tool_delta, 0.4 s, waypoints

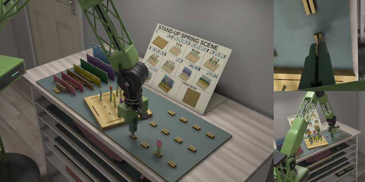R -6 769 927, 0 100 0, -72 0 -69, 2. Base. Camera 806, 1 53 85, 100 -1 0

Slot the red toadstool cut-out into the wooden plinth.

R489498443500500501498 B500500500
